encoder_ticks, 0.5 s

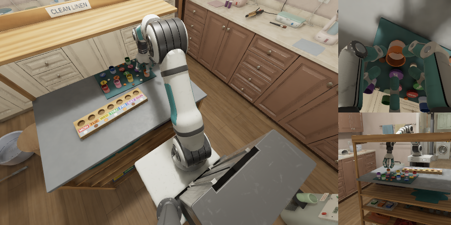R joints 13 34 83 0 52 -72, 698 -146 78, 17 -5 -98, 51 86 5, 53, tips 0 -34 147, 33 -11 147, 20 28 147, -20 28 147, -33 -11 147. Torso joints 585. Base. Camera -2 146 676, 43 -30 -85, -58 -82 0
2193,2440,2996,2043,2636,1233,53,0,-34,147,33,-11,147,20,28,147,-20,28,147,-33,-11,147,585,0,0,2048

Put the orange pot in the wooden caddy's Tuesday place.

2195,2460,3006,2050,2605,1227,40,0,-26,147,26,-8,147,16,23,147,-16,23,147,-26,-8,147,585,0,0,2048
